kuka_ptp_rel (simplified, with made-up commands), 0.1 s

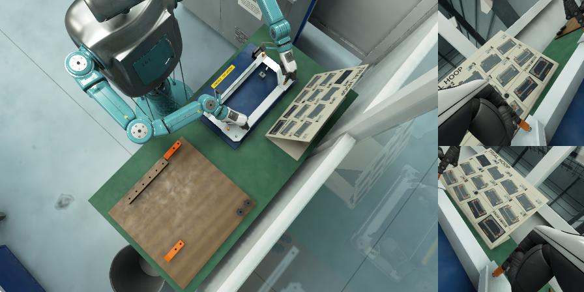R joints 81 11 -90 85 23 -59 72, 604 57 91, 28 10 -95, 90 32 30, 0, tips 21 44 80, 17 48 125, 6 44 75. L joints 81 67 -90 87 84 -20 0, 610 371 92, 28 -11 -95, -89 34 -30, 0, tips 21 -44 80, 18 -48 125, 6 -43 75. Torso joints 286. Base. Camera 757 -278 1201, -15 17 -97, 75 66 0

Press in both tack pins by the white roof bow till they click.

R: PTP_REL {A1 -0.08, A2 -0.21, A3 0.00, A4 -0.71, A5 0.06, A6 0.47, A7 -0.22}
L: PTP_REL {A1 -0.09, A2 -0.28, A3 -0.03, A4 -0.14, A5 -0.45, A6 0.08, A7 0.46}
